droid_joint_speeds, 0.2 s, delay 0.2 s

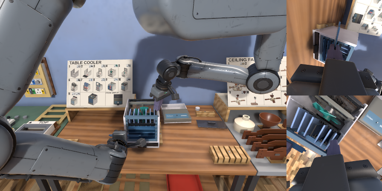R joints -2 17 -43 112 -45 -83 70, 306 -24 205, 24 9 -97, 36 -93 0, 0. L joints -27 39 -55 96 39 9 114, 246 164 136, 84 -36 -40, 37 -16 92, 3. Torso joints 683. Base. Camera -309 277 608, 84 -32 -44, -36 -93 -3

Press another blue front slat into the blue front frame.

[-0.01, -0.01, 0.02, 0.01, -0.01, -0.01, -0.01, 1.00, 0.18, -0.56, -0.11, -0.75, 0.35, 0.89, 0.15, 1.00, -0.004, 0.000, 0.000, 0.00]
